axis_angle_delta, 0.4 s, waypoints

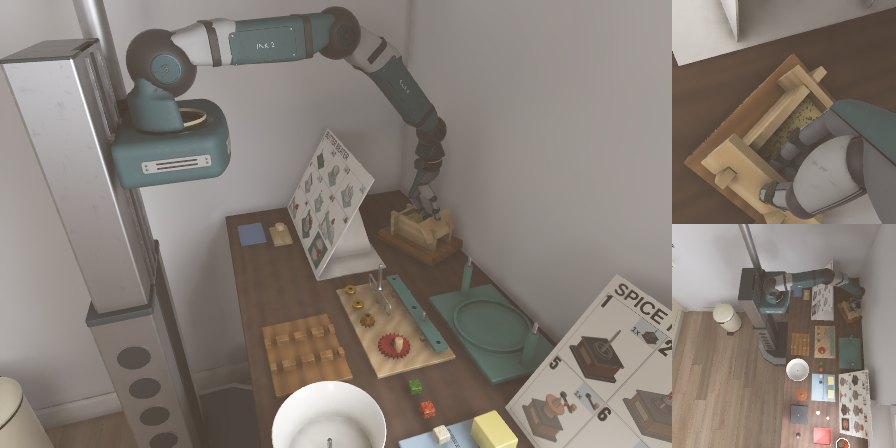R 668 56 885, 29 -54 -79, -30 73 -61, 6, tips 16 35 125, 24 56 126, 7 56 125. Base. Camera 117 -846 1456, 25 83 -50, 95 -30 -2

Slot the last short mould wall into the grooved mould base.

position: 0.0 0.0 0.0; gripper: 2.2; thumb: 0.0 -0.9 0.0; index: 0.0 1.0 0.0; middle: 0.0 1.0 0.0
base: 0.0 0.0 0.0
